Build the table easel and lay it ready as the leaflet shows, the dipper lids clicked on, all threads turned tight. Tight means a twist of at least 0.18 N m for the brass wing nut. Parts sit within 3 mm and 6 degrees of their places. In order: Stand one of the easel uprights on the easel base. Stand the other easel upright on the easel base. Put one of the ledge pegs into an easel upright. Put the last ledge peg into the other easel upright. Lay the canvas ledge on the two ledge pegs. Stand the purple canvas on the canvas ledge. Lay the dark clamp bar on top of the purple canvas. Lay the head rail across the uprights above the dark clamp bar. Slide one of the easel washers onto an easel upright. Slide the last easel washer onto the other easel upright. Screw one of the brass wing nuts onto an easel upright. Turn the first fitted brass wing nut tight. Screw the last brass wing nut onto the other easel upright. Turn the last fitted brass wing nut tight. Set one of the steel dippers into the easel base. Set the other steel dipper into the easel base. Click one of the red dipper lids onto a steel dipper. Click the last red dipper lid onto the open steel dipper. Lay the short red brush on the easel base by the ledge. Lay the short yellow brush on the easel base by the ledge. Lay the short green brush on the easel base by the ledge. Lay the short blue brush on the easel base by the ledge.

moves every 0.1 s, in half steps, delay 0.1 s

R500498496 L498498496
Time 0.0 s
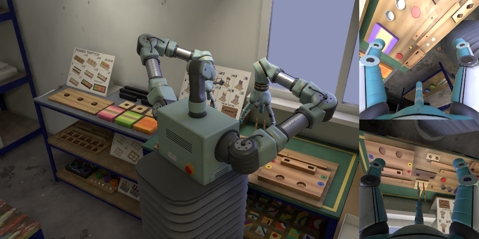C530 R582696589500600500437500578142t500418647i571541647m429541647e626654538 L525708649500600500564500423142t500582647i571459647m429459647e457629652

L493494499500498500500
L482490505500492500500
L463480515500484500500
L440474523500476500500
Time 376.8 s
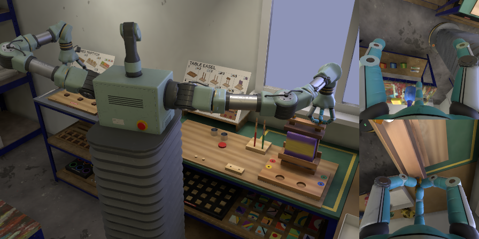C530 R650702587500600500599500510010t500486632i509506631m488508632e594656547 L359671663500600500598500517142t500582647i571459647m429459647e316622608

hold
R498498496t500507496i494494495m503495497
Rt500503498i498498498m501498499
R498496496t500499500i501500500m499500500
Rt500498500i502501500m498501500
R498494496t500496500i503502500m497502500
R496492497502492499500t500495500i504503500m495502500
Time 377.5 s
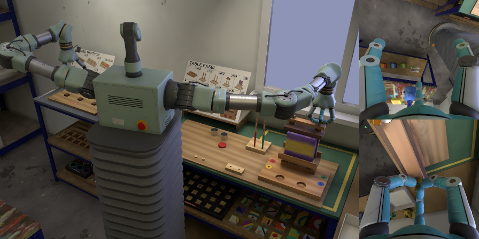C530 R650702587500600500600500510012t500484632i510506631m488509631e594656547 L360671663500600500598500517142t500582647i571459647m429459647e316622608

R497494499502452499500t500489501i512507501m488505501
R497496499500404500500t500490501i512506501
R497498499499368498500
R497498499499352498500t500498500
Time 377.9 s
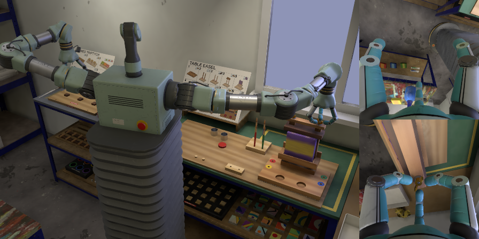C530 R650701587500600500592500540036t500473633i521512632m478513632e594656546 L359671662500600500598500517142t500582647i571459647m429459647e316622608

R496498497500346500500
R496498497500346500500
R496498497498346501500
R497498499500346500500
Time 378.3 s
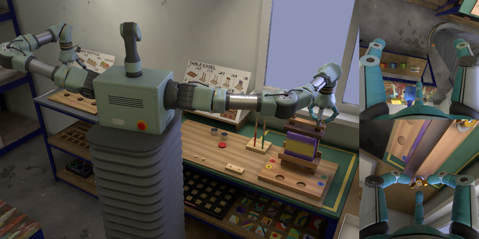C530 R650701587500600500530500595039t500472633i524513632m476514632e594655546 L360671663500600500598500517142t500582647i571459647m429459647e316622608

R497498499500344500500
R497498499500344500500
R496498497499344498500
R496498497499346498500
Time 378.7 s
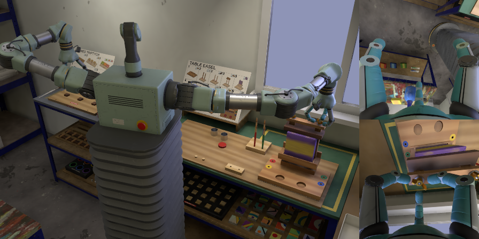C530 R649702587500600500446500584039t500472633i524513632m476514632e594654546 L360671663500600500598500517142t500582647i571459647m429459647e316622608

R496498497499346498500
R496498497500346500500
R496496497500346500500
R496498497500346500500
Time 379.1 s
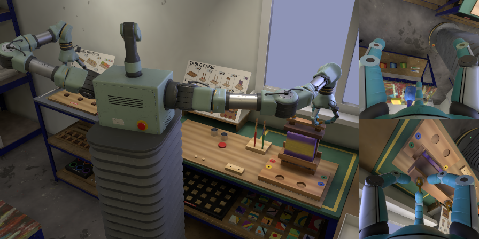C530 R649702587500600500401500513039t500472633i524513632m476514632e594654545 L360671663500600500598500517142t500582647i571459647m429459647e316622608

R497498499500346500500
R497498499499344498500
R497498499499344498500
R496498497499344498500
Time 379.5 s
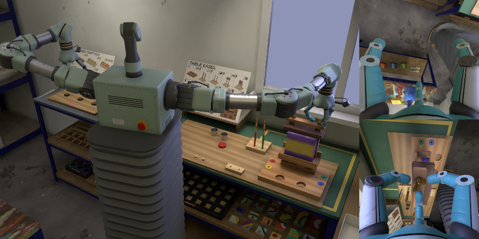C530 R649702587500600500426500433039t500472633i524513632m476514632e594654545 L360671663500600500598500517142t500582647i571459647m429459647e316622608

R496498497500346500500
R496496497500346500500t500506500i497498501m503498500
R497496499500346500500t500507500i496498501m504497500
R497498499498352501500i496498500m504497500
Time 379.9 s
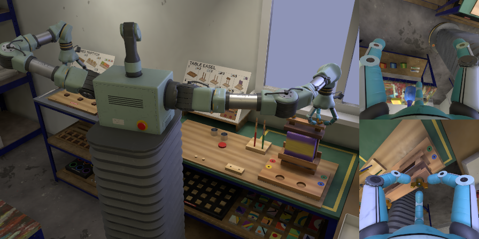C530 R649702587500600500504500400035t500475633i522513633m477513633e594653544 L360671663500600500598500517142t500582647i571459647m429459647e316622608

R497498499500392500500t500499500i495497500m504497500
R498498496500440500500i495497500m504498500
Ri495497500m504498500
Ri495497500m504498500
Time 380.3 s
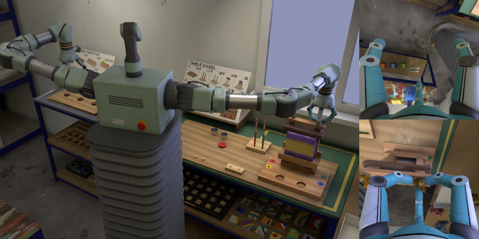C530 R649702587500600500557500418027t500476633i517510633m482510633e594653545 L360671663500600500598500517142t500582647i571459647m429459647e316622608

Ri495497500m504498500
Ri495497500m504498500
Ri495497500m504498500
Ri500500499m504497500
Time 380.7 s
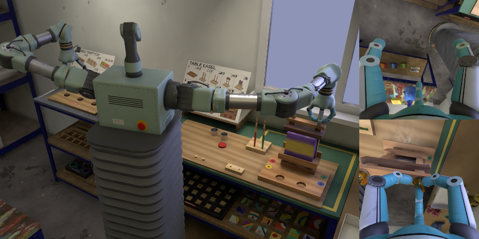C530 R649702587500600500558500419019t500476633i512507633m487508633e594653545 L360671663500600500598500517142t500582647i571459647m429459647e316622608

Rm504497500
Rt500505498i495497496m503498497
Rt500508497i491495495m506497495
Rt500505498i493496497m503499497
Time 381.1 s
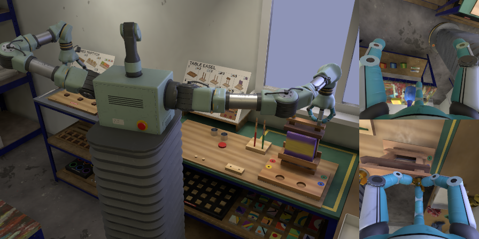C530 R649702587500600500558500419015t500478632i511506632m489505632e594653545 L360671663500600500598500517142t500582647i571459647m429459647e316622608

R497496499500524500500t500505498i492495495m505498496
R498496501500566500500t500505497i491495494m506498495
R498498501500608500500
R498496501500632500500m506498496
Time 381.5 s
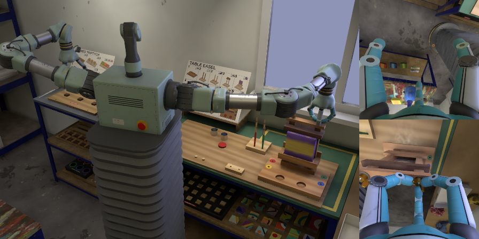C530 R649702587500600500542500409013t500480632i511506633m489505631e594653545 L360671663500600500598500517142t500582647i571459647m429459647e316622608

R497496499500640500500t500504498
R497496499500642500500t500505497i490494493m507498495
R497496499502642499500i489494493m508497495
R499496498502642499500t500506497i488493492m509497494
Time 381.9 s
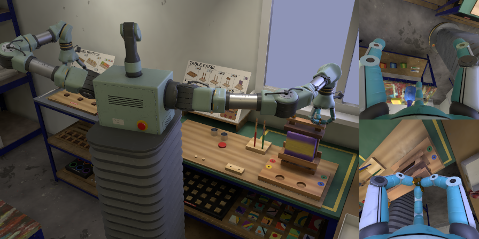C530 R649702587500600500466500406013t500480632i511506633m489504631e594654545 L360671663500600500598500517142t500582647i571459647m429459647e316622608

R499496498502642499500
R501498497500644500500t500506496
R501498497500644500500
R501498497500644500500
